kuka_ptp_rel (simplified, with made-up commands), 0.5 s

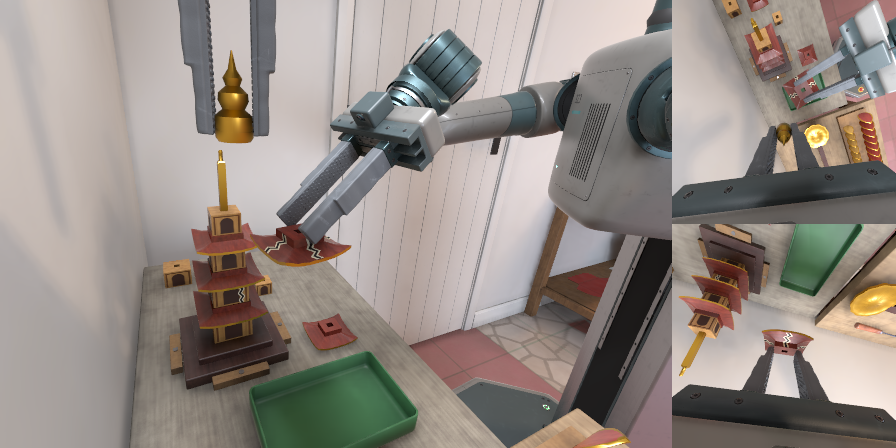R joints 77 -19 -75 93 37 -78 53, 517 402 270, 48 61 -64, -79 62 0, 37. L joints -30 123 38 94 118 -91 142, 542 487 377, 0 1 -100, -88 -47 0, 26. Torso joints 621. Base. Camera 403 718 396, 22 -91 -35, -96 -26 6

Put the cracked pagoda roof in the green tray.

R: PTP_REL {A1 -9.52, A2 1.65, A3 -9.41, A4 -2.25, A5 -7.94, A6 10.33, A7 -0.70}
R: GRIP(26.8)
L: PTP_REL {A1 -0.05, A2 -0.06, A3 -0.03, A4 0.09, A5 -0.07, A6 0.10, A7 0.03}
L: GRIP(0.4)
SET_torso({t1 1.0})
